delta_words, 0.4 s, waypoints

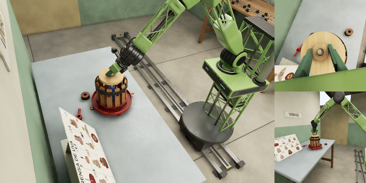R -105 769 925, -50 80 34, 55 0 83, 47. Base. Camera 1819, 5 70 71, 100 -7 0

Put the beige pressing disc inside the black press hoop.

R down 56 close 14 B500500500
